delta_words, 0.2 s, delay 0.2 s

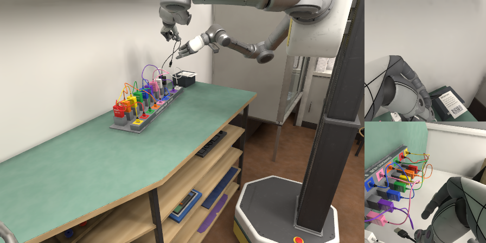R -26 302 1302, -80 48 36, -42 -2 -91, 11, tips 15 32 134, 17 70 135, 6 47 80, -11 43 71. L -38 226 1348, 44 81 39, 67 0 -74, 0, tips 19 -46 123, 20 -57 125, 7 -48 67, -11 -47 60. Base. Camera 1373, -2 48 88, 100 4 0

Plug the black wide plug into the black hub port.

R left 6 down 13 away 11 tipaway 2 ccw 9 tipleft 10 close 1t500500500i500500500m500500500r500500500 L left 2 up 2 near 6 cw 13 open 1t504469480i507530476m500500500r500500500 B500500500
